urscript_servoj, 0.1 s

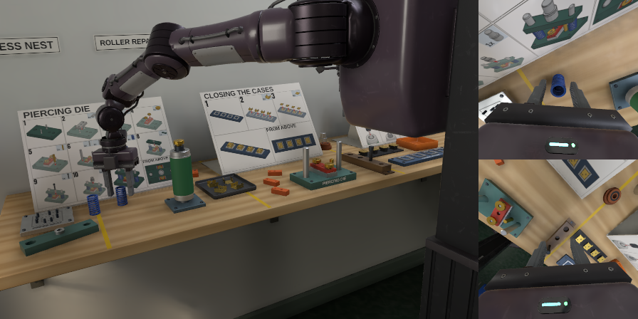R joints 117 41 -121 93 -76 19 91, 525 -241 182, 0 0 -100, 74 -67 0, 48. L joints 89 40 -126 34 -66 29 -119, 579 511 39, 0 0 -100, -50 -87 0, 48. Torso joints 781. Base. Camera -466 633 399, 87 -41 -28, -44 -90 -5
servoj([2.0396, 0.7092, -2.1106, 1.6202, -1.3315, 0.3331, 1.5886]) # right
rq_move(143) # right
servoj([1.5526, 0.6974, -2.1980, 0.5997, -1.1538, 0.5055, -2.0777]) # left
rq_move(144) # left
set_torso([0.781])
set_base([0.000, 0.000, 0.0000])

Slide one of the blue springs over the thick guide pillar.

servoj([1.5509, 0.6943, -2.1999, 0.5953, -1.1540, 0.5098, -2.0786]) # left
rq_move(237) # left
set_base([0.000, 0.000, 0.0002])
